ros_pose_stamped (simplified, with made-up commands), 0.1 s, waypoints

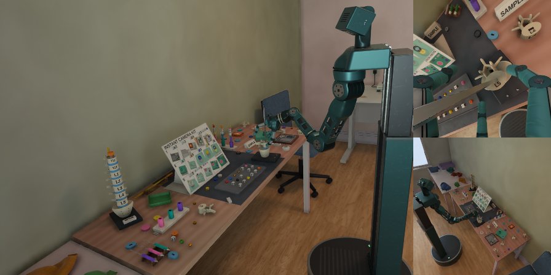R 532 -293 149, 56 -7 -83, -82 -17 -54, 101, tips 0 -59 152, 52 30 153, -50 29 153. Base. Camera 169 1518 841, 36 -87 -33, -93 -34 -12
pose: {position: {x: 0.5315, y: -0.2929, z: 0.1485}, orientation: {x: -0.724, y: 0.625, z: -0.243, w: 0.164}}
gripper: {position: 0.1014}
thumb: {thumb_x: 0.0000, thumb_y: -0.0590, thumb_z: 0.1524}
index: {index_x: 0.0517, index_y: 0.0298, index_z: 0.1528}
middle: {middle_x: -0.0505, middle_y: 0.0292, middle_z: 0.1530}
base: {forward: 0.0000, left: 0.0000, turn_left: 0.000}

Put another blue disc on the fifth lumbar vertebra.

pose: {position: {x: 0.5059, y: -0.2809, z: 0.1685}, orientation: {x: -0.725, y: 0.627, z: -0.235, w: 0.163}}
gripper: {position: 0.0854}
thumb: {thumb_x: 0.0000, thumb_y: -0.0487, thumb_z: 0.1524}
index: {index_x: 0.0435, index_y: 0.0247, index_z: 0.1528}
middle: {middle_x: -0.0430, middle_y: 0.0246, middle_z: 0.1530}
base: {forward: -0.0008, left: 0.0000, turn_left: 0.001}
